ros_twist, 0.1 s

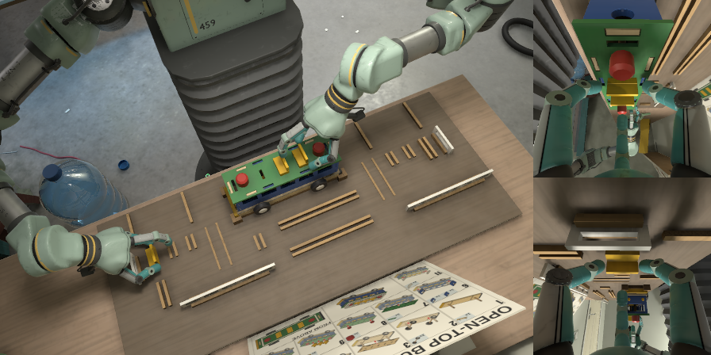R 421 -336 54, 0 58 -82, -87 41 29, 57, tips 0 -36 147, 31 18 147, -32 19 147. L 375 38 145, 0 -55 -84, 87 41 -27, 65, tips 0 41 147, 35 -21 147, -35 -20 146. Base. Camera 781 -131 914, -44 9 -89, 38 92 -9

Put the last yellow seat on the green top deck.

right_twist: {linear: {x: 0.000, y: 0.000, z: 0.000}, angular: {x: 0.00, y: 0.00, z: 0.00}}
right_gripper: {position: 0.046}
right_thumb: {thumb_x: 0.000, thumb_y: 0.030, thumb_z: 0.000}
right_index: {index_x: -0.030, index_y: -0.016, index_z: 0.005}
right_middle: {middle_x: 0.023, middle_y: -0.016, middle_z: 0.005}
left_twist: {linear: {x: 0.063, y: 0.087, z: 0.082}, angular: {x: 0.24, y: -0.02, z: -0.52}}
left_gripper: {position: 0.065}
left_thumb: {thumb_x: 0.000, thumb_y: 0.000, thumb_z: 0.000}
left_index: {index_x: 0.000, index_y: 0.000, index_z: 0.000}
left_middle: {middle_x: 0.000, middle_y: 0.000, middle_z: 0.000}
cmd_vel: {linear: {x: 0.000, y: 0.000}, angular: {z: 0.00}}
